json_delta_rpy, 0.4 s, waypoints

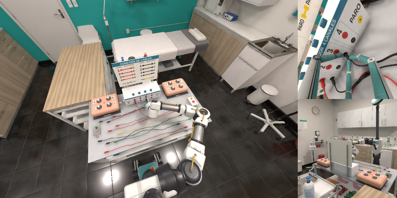R 714 -161 43, 80 -2 -60, -60 2 -80, 19, tips 0 -22 199, 8 10 201, -7 11 201. Base. Camera 148 -27 969, 53 -15 -84, -27 -96 0

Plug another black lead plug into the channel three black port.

{"arm": {"position": {"x": 16.0, "y": -0.4, "z": 4.8}, "rotation": {"roll": 0.0, "pitch": -0.6, "yaw": 0.0}, "grip": 0.04, "index": {"index_x": -6.1, "index_y": -5.1, "index_z": -2.0}, "middle": {"middle_x": 4.9, "middle_y": -6.1, "middle_z": -2.0}}}
